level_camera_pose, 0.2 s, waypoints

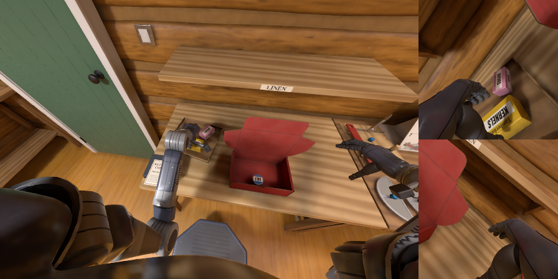R 501 456 243, -7 94 34, -10 -35 93, 96, tips 15 -12 123, 21 106 124, 4 106 125, -13 107 122, -28 104 102. L -81 563 424, -11 97 22, -33 17 -93, 74, tips 15 -2 124, 21 -91 126, 3 -91 125, -12 -92 122, -27 -91 108. Base. Head 8 53. Camera 636, 0 80 60, 100 0 0
R625614311493594534490465593096t500500500i500500500m500500500r500500500l500500500 L480641356489597522467517407074t500500500i500500500m500500500r500500500l500500500 B500500500 E500500

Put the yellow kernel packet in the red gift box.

L480645356489597522467517407073t500499500l500498500 E499500
